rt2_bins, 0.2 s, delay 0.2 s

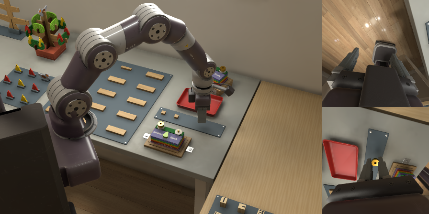R 108 -619 48, 1 -1 -100, -92 38 -1, 20. L 451 235 100, 0 0 -100, 0 -100 0, 94. Base. Camera -987 -96 1235, 69 -24 -69, -35 -94 -3

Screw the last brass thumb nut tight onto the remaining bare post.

0 119 158 131 129 129 139 215 128 128 128 128 128 128 0 128 128 128
